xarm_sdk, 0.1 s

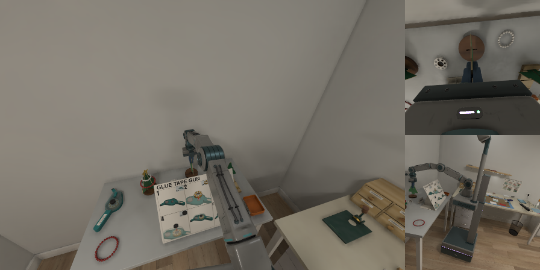R 749 137 141, 0 0 -100, 17 -99 0, 3. Base. Camera 14 140 823, 84 -10 -53, -11 -99 0
arm.set_servo_cartesian([749.0, 136.9, 141.4, -179.8, 0.2, 9.5])
arm.set_gripper_position(19)
base.move(0.0, 0.0, 0.0)

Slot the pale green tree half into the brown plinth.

arm.set_servo_cartesian([753.3, 138.5, 132.3, -179.9, -0.2, 10.1])
arm.set_gripper_position(0)
